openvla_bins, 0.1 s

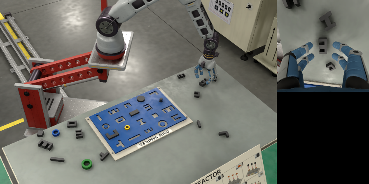R 371 -82 2110, -2 72 69, 71 50 -50, 53, tips 19 -34 147, 18 35 147, -18 34 147, -18 -34 147. Base. Camera 1443, 1 -72 -69

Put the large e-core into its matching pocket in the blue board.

128 128 129 128 128 128 108 128 128 128 128 128 128 128 128 128 128 128 128 128 128 128
